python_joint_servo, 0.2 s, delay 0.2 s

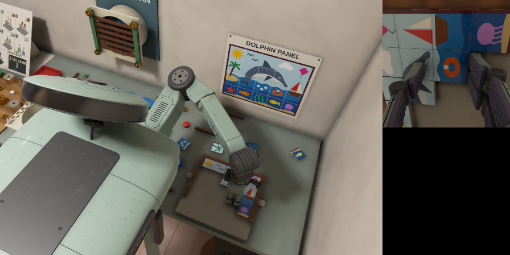R joints 1 110 77 131 74 93 -43, 380 -324 39, 17 0 -99, -99 0 -17, 54. Torso joints 592. Base. Camera -219 -362 1040, 61 23 -76, 39 -92 4
arm.servo_j([0.011, 1.912, 1.340, 2.284, 1.288, 1.627, -0.753])
arm.gripper.move(0.054)
torso.move(0.592)
base.move(0.000, 0.000, 0.000)

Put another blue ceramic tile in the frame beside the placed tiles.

arm.servo_j([0.015, 1.925, 1.316, 2.272, 1.265, 1.640, -0.752])
